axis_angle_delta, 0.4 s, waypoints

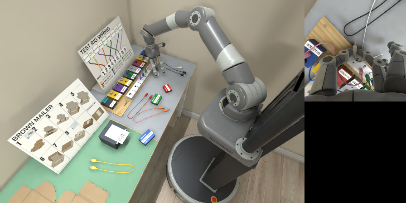R 701 -194 848, -10 -16 -98, -86 52 0, 7, tips 0 -18 176, 30 100 174, 0 13 178, -30 100 174. Base. Camera 64 595 1777, 37 -44 -82, -76 -65 0

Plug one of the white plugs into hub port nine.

position: -0.1 -0.2 -0.7; rotation: -0.86 0.51 0.00 18.0; gripper: 0.0; thumb: 0.0 0.4 -0.2; index: 0.0 0.0 0.0; middle: 0.0 -0.7 -0.3; ring: 0.0 0.0 0.0
base: 0.0 0.0 0.0
